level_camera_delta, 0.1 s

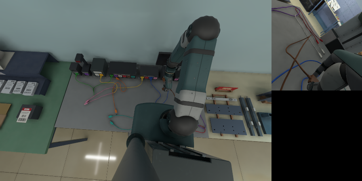R 243 810 333, -18 98 -1, 6 0 -100, 6, tips 15 32 125, 15 62 126, 7 44 64. Base. Head 9 69. Camera 903, 0 93 36, 100 0 0

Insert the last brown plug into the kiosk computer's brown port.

R505490501502499503494t501509498i501491498m500500501
